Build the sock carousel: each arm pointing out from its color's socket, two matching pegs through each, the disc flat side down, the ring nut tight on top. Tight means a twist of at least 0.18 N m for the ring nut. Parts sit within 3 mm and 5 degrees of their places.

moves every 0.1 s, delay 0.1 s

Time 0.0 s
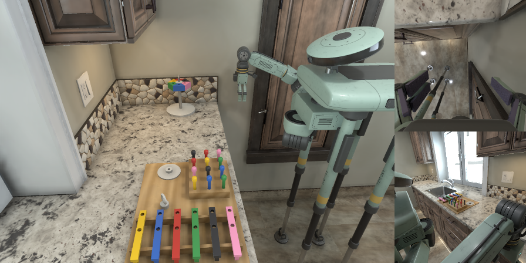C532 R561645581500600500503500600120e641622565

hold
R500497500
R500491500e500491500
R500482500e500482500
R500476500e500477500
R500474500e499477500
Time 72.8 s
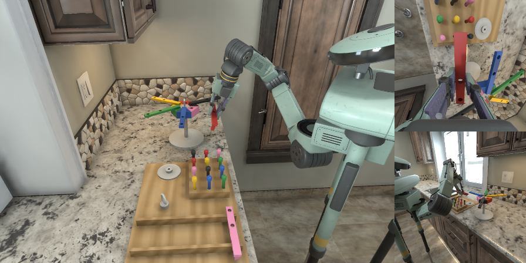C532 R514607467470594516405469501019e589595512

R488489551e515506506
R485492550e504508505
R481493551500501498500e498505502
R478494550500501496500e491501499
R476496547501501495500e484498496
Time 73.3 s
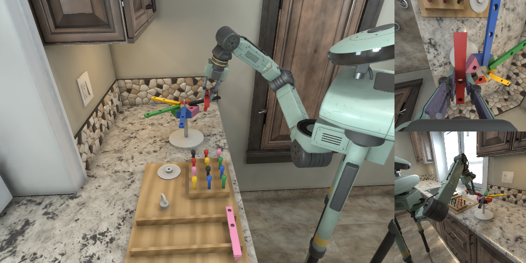C532 R507602495473595515404472502019e591598513

R472498545501501494500e477495492
R470500543501500492500e470492488
R467503541501500490500e464487481
R465506538501500488500e458482473
R468508531501500489500e458483470
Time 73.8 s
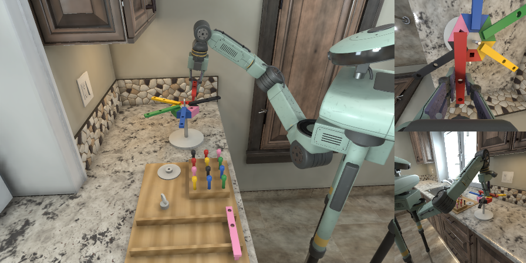C532 R492603520490599513401490502019e574592506

R475510521501500491500e464489473
R484510512501500494500e476495481
R492509505501500497500
R497506500501500499500
R499504499
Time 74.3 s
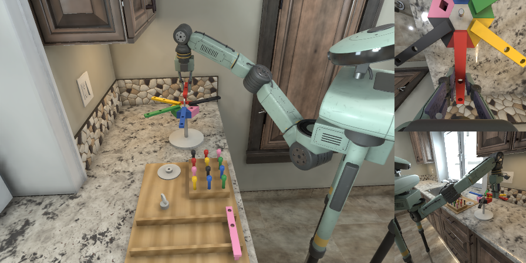C532 R485608526500599514400500502019e562590498

hold
hold
hold
R499502500
R499504499
R499505499
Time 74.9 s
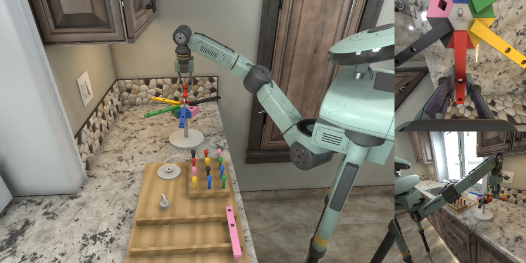C532 R485609526500599514400500502019e562590499

R500506500
R500510500
R500513500
R499514499
R499510499
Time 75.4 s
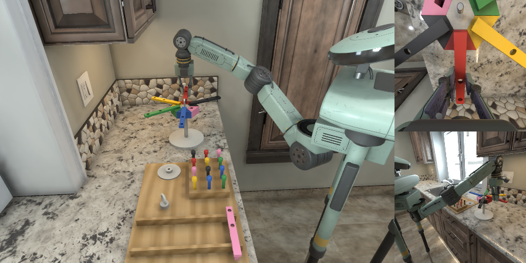C532 R485614526501599514400500502019e565593502

R499506499
hold
hold
hold
R499500499500500500517
hold
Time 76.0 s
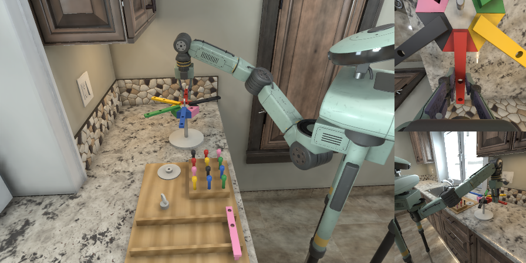C532 R485616526501599514400500502019e565594502

hold
hold
hold
hold
R501494500500500501500
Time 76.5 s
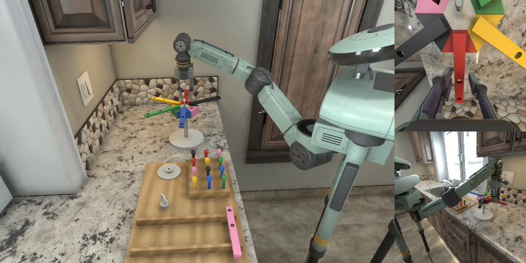C532 R485616526501599514400500502036e565594502

R501485500500500502500
R506478493500500504500
R514477479500500506500e525487505
R521483467500500508500e538489511
R525492458499500508500e541494514
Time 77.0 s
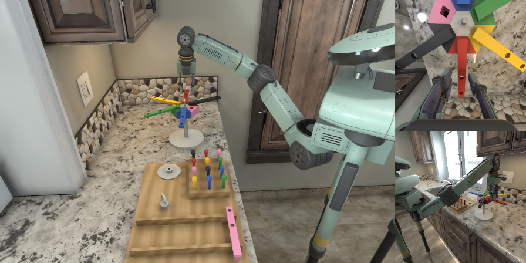C532 R488607520493599514400493502036e574589504

R525500453497500507500e537499513
R523504451496499505500e529502510
R521506451495498504500e521504508
R520508449494498503500e516504507
R519509448493498501500e511503505
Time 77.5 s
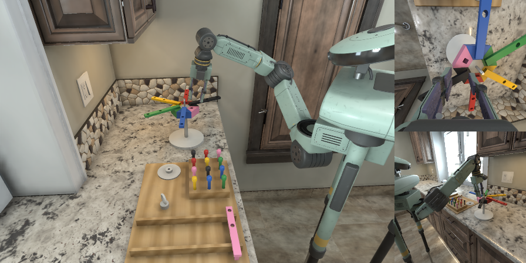C532 R500608494481598510402481501036e590589508

R518509448493498500500e505502503
R517509448493497499500e499504502
R517510448493497499500e487513505
R515510448494497498500e482513504
R514510448494498497500e484504498
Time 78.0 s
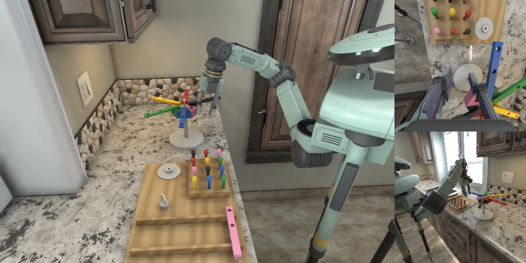C532 R508613465480598499402480499036e588593510

R514510447494498497500e484500495
R514510446494497496500e472507496
R512511448494498496500e469506494
R512512448495498496500e466507491
R512511447496499495500e460508486
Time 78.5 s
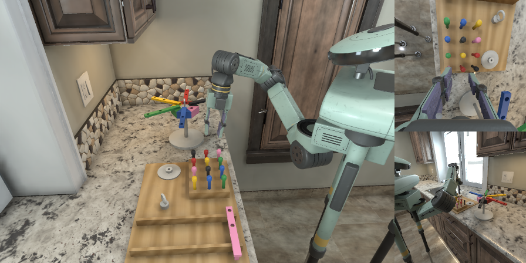C532 R514619437486598489401485497036e574594507

R511512446498499495500e453509480
R510513448499500496500e457504476
R510513448499500496500e458504472
R510513447499500496500e459503468
R509514448500500496500e458507464
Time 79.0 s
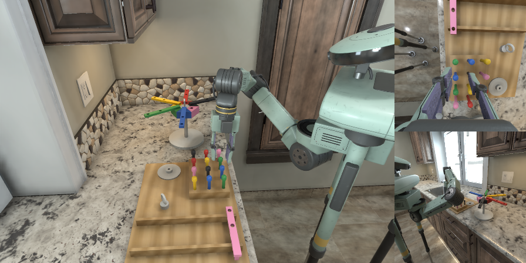C532 R519625408494599486400493496036e550596494

R509516449500500497500e462506462
R508517449499499497500e462512460
R507519451499499498500e468510461
R506523454499500498500e475507462
R505524462e477514467
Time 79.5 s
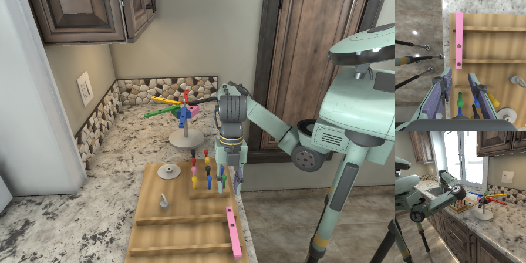C532 R522635380500599487400499496036e530600473

R503523474e481519477
R501519486
R500512495
R500507499500500500500
R500504500
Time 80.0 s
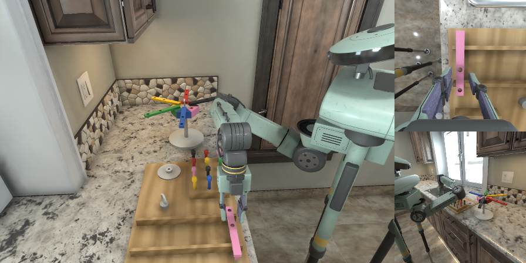C532 R523645370500599486400500496036e525606466

hold
hold
hold
R500509500
R500518500
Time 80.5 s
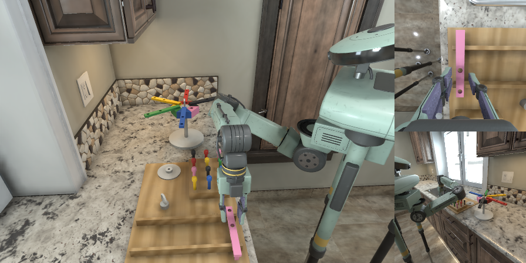C532 R523647370500599486400500496036e524607466

R499517500
R500511500
R500505500
hold
hold
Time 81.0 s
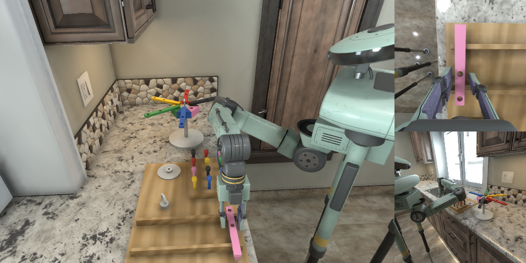C532 R523652370500599486400500496036e523610467

hold
R500500500500500500476
hold
hold
hold
hold
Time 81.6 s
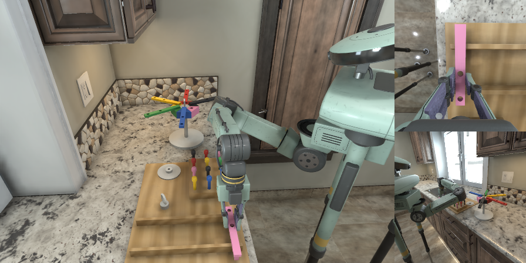C532 R523652370500599486400500496020e523610467

hold
hold
R500500500500500500490
R500495500
R500486500
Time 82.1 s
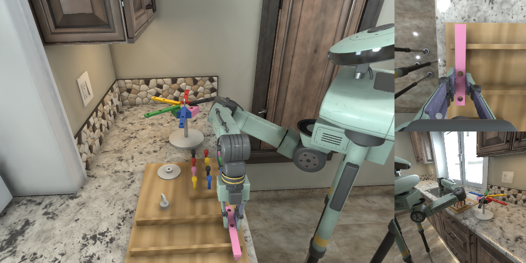C532 R523651370501599486400500496019e524610467

R500479500e504488498
R500477500
R500481500
R500491500
hold
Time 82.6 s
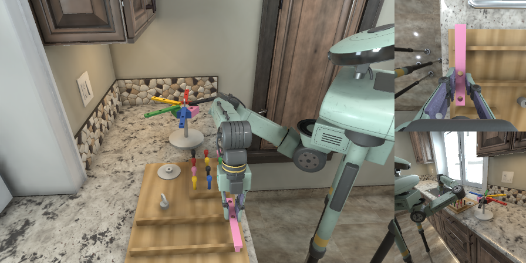C532 R523642370500599486400500496019e525605466

hold
hold
R499496509500504500500
R497490521500509500500
R495483532500515500500
R494478539500519500500e523488534
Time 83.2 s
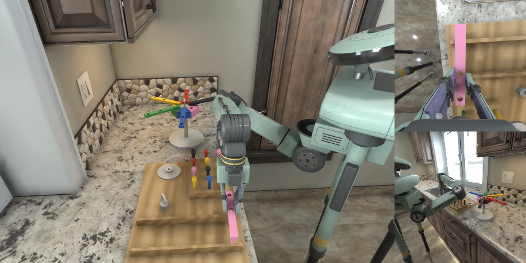C532 R522638378498599486400500509019e529604473

R494475543500523500500e528486537
R494473545500525500500e531487536
R493473545500526499500e532488532
R493473546500528499500
R493474545500528500500
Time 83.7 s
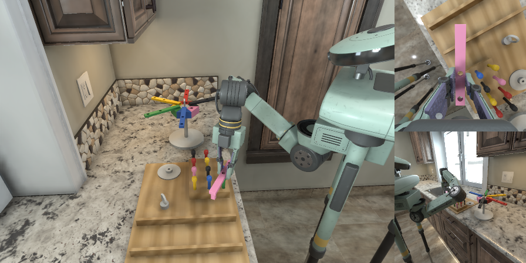C532 R519623403492599487416500554019e547597491

R493476544501527500500
R493477543501527500500
R493478544500528500500e535488518
R493479545500527500500e535489516
R493480544500527500500e532490512
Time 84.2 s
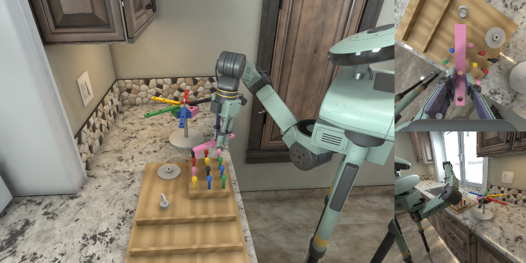C532 R517611427487599492453501588019e566592501

R493481546500528500500e531491510
R493482547500528500500e530491508
R493484549501527499500e528492506
R492486549501527499500e525493505
R492489551501527500500e524494504
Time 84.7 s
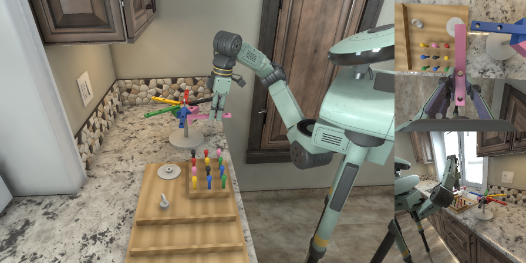C532 R514602453486599499503501600019e581587505

R492493553501527500500e522496504
R492500553501525500500e519499504
R492507549501523500500e516501505
R495515536501518500500e512504506
R497519522501512500500e509506506
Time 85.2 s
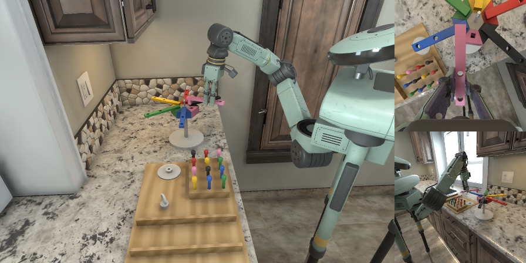C532 R512603479487599506546501589019e591587507

R498516510501507500500
R499510502
R500506499500501500500
R500503500
hold
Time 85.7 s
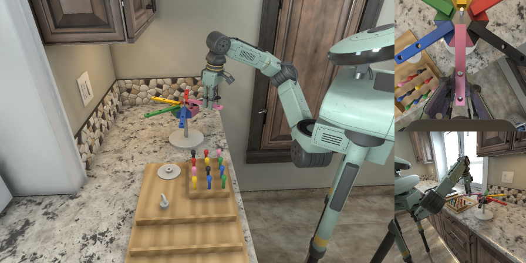C532 R511609482488599507552500585019e593589509

hold
hold
R500502501
R501504501
R501505501
R501506501
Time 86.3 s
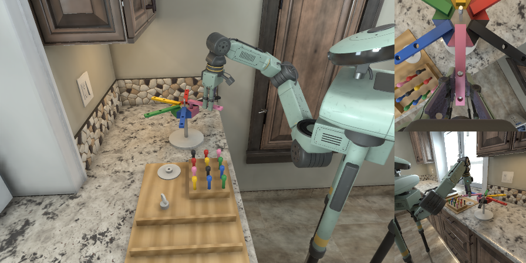C532 R512610482488599507552500585019e593590509

R500510500
R500513500
R500513500
R500510500
R500506500
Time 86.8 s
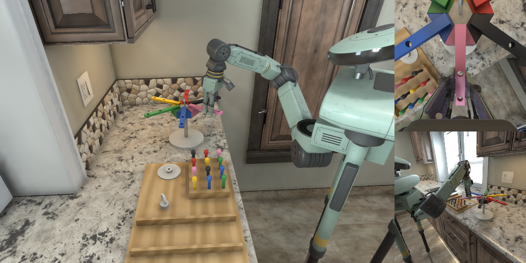C532 R512616482488599507552500586019e594593511

hold
hold
R500500500500500499511
hold
hold
hold
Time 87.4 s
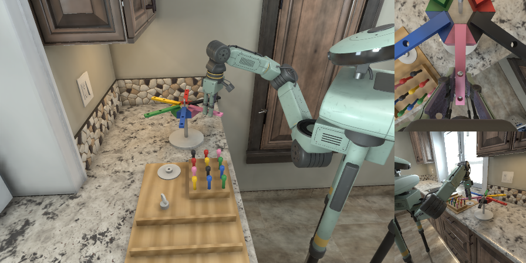C532 R512616482488599507552500586026e594593511

hold
hold
R499495500500500501500
R499486498
R499483488502500503500e500487492
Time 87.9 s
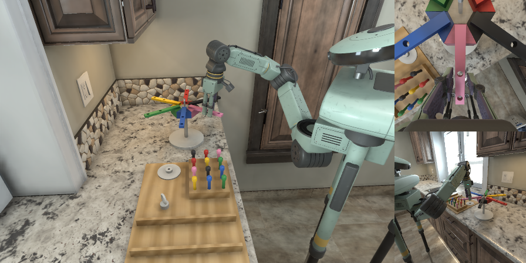C532 R511615482488599507552500585030e593592511

R498486473503500505500e499484490
R498495461505500508500e496487491
R498506454505500509500e486499497
R499515452505500510500e481504499
R499520453505500511500e475508499
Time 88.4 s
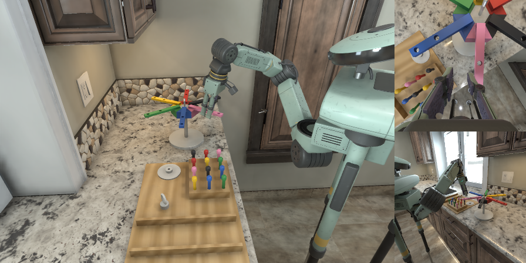C532 R510612464476596515552499585030e588588507

R500522456506500511500e475505496
R499524456505500511500e469505493
R500526459504500509500e468502489
R500527462504499508500e465504487
R501524467503499506500e469502485
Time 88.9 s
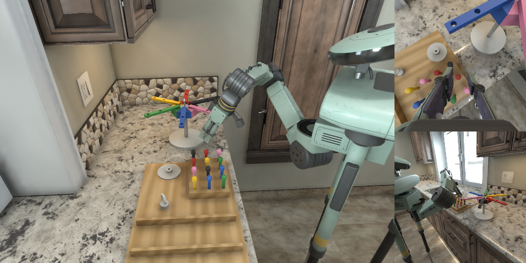C532 R508625441459587526552499585030e571590503

R501518475501500503500e475503487
R501512486e480507493
R500508492e483511497
R499505496e489509499
R500503499
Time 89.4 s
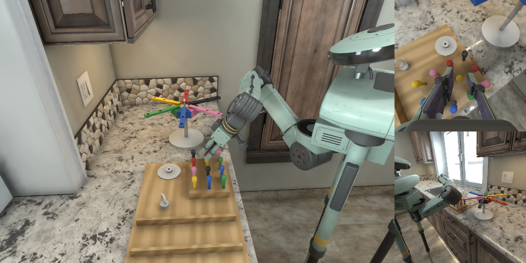C532 R508633431455585528552500585030e561593500

hold
hold
hold
R501509501
R502517501
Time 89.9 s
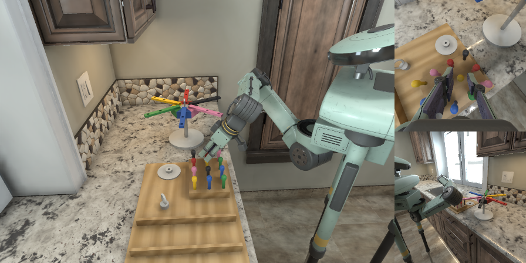C532 R508635431455585528552500585030e560594500

R501516501
R500511500
R500505500
R500502500
hold
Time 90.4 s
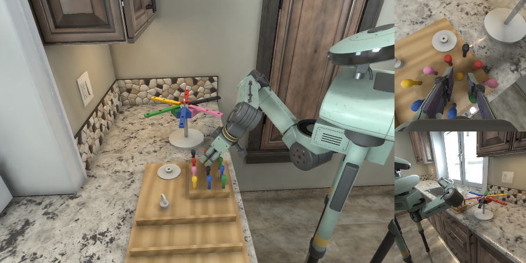C532 R509640431455585528552500585030e560596501

hold
R500500500500500500483
hold
hold
hold
hold
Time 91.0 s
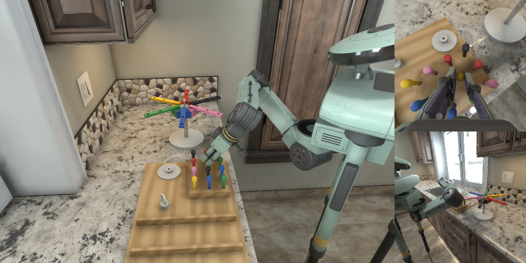C532 R509640431455585528552500585017e560596501

hold
R500498500500500500495
R500490500
R500482500
R500478500
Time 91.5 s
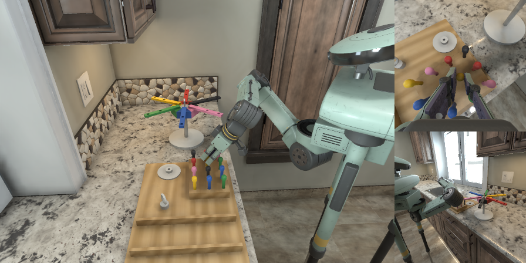C532 R509636431455585527552500585017e560595501

R500479500
R500486500
hold
hold
R500500500
R500498501
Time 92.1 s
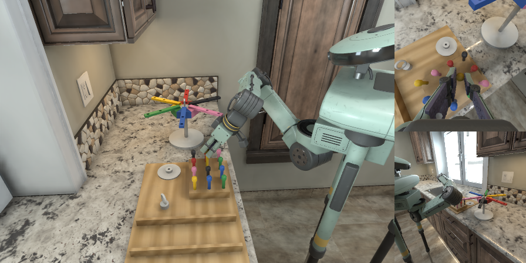C532 R509630431455585528552500585017e561593500

R502490505
R504481511
R503470518500500501500
R500464525
R494461531500500501500e519500511
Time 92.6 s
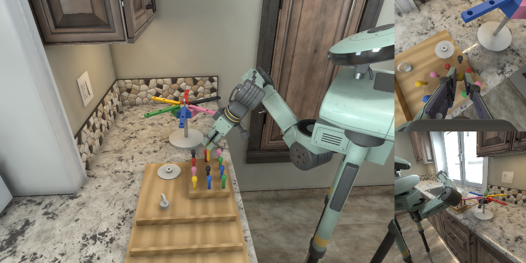C532 R510620437454585527552501585017e567593503

R488461534500501502500
R483463537500503503500e523492506
R479467539500506503500e526485502
R475469540500510503500e518486498
R473473539500512504500e506491496
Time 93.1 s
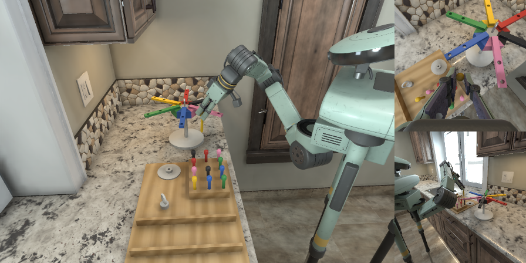C532 R503600457453584529557503582017e577589505

R469476541500513503500e501491494
R468478540499513503500e492495493
R466480540499514503500e486497492
R465485539499514503500e485495489
R464487539500513502500e484493486
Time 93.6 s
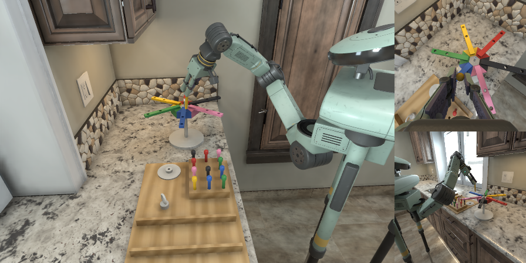C532 R487588480458583538575508565017e573586501

R463489538500512502500e480494484
R461492538500511501500e474497482
R460494539500510500500e469501479
R459498538501506499500e467503478
R459503537502502499500e467503476
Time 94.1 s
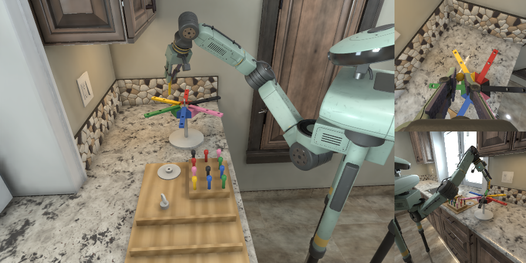C532 R468583502467584544587509548017e557585491

R460509535502500498500
R463514531502500497500
R471519522503500496500
R480521514503500496500
R490518506
